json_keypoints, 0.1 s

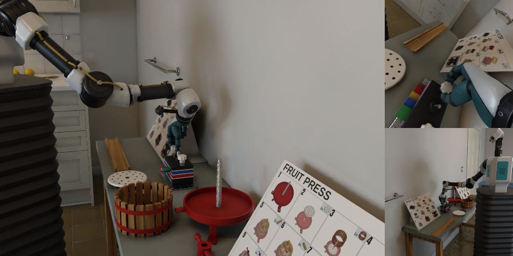R 450 -447 123, 0 0 -100, 45 89 0, 31, tips 15 23 125, 24 69 126, 6 69 126, -10 40 66, -21 39 59. Base. Camera -539 -1436 596, 71 65 -27, 68 -74 1
{"arm": {"points": [450.6, -447.3, 243.1, 438.8, -470.2, 123.1, 462.0, -424.3, 123.1], "thumb": [15.3, 22.7, 124.8], "index": [24.2, 69.2, 125.9], "middle": [6.4, 68.9, 125.7], "ring": [-9.8, 40.1, 65.9], "little": [-21.3, 38.7, 59.5]}, "base": [0.0, 0.0, 0.000]}

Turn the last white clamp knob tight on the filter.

{"arm": {"points": [450.8, -447.2, 243.0, 442.5, -461.2, 123.0, 458.7, -432.8, 123.0], "thumb": [15.3, 29.8, 123.7], "index": [23.7, 63.1, 125.3], "middle": [6.4, 63.4, 125.2], "ring": [-9.9, 40.0, 65.9], "little": [-21.1, 38.7, 59.5]}, "base": [0.2, -0.1, 0.000]}
